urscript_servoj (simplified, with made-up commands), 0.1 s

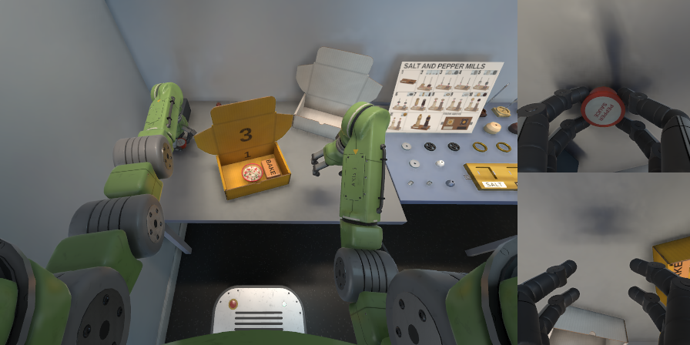R joints 5 -26 81 67 126 142 29, 497 -226 140, 21 0 -98, -2 100 0, 59, tips 19 -38 147, 18 37 147, -18 38 147, -18 -38 146. L joints 9 55 10 18 20 -93 -8, 702 327 23, 8 15 -98, -88 47 0, 30, tips 19 22 146, 18 -24 146, -18 -22 146, -18 21 146. Torso joints 687. Base. Head 0 57. Camera 105 0 720, 54 0 -84, 0 -100 0
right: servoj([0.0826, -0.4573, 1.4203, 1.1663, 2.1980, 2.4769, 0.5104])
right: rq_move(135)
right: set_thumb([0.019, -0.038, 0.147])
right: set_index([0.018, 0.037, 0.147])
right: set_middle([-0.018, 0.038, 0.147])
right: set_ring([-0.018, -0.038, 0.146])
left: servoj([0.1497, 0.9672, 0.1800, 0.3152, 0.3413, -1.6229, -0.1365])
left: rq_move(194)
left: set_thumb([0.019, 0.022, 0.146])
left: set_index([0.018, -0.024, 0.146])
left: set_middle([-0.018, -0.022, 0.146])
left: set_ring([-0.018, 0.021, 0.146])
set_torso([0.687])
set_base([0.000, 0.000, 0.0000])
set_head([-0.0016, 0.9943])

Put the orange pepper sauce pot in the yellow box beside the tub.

right: servoj([0.0831, -0.4594, 1.4136, 1.1726, 2.2029, 2.4708, 0.5145])
right: set_index([0.018, 0.037, 0.146])
right: set_middle([-0.018, 0.038, 0.146])
left: servoj([0.1491, 0.8800, 0.3404, 0.3508, 0.4033, -1.7636, -0.0899])
left: rq_move(224)
left: set_thumb([0.018, 0.014, 0.143])
left: set_index([0.018, -0.013, 0.143])
left: set_middle([-0.018, -0.010, 0.142])
left: set_ring([-0.018, 0.010, 0.143])
set_torso([0.689])
